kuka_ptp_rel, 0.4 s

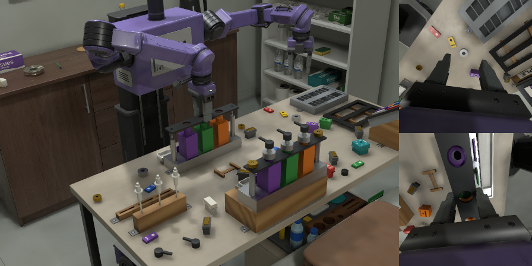R joints 127 31 59 121 -44 -80 12, 389 -78 169, 0 0 -100, -100 6 0, 43. L joints 153 94 39 117 -43 -127 14, 399 421 201, 0 0 -100, 84 54 0, 58. Torso joints 736. Base. Camera 1576 -1066 926, -68 56 -47, 65 76 -5

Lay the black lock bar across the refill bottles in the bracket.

R: PTP_REL {A1 -0.70, A2 -0.18, A3 -0.65, A4 0.20, A5 -1.41, A6 1.07, A7 -0.01}
R: GRIP(33.1)
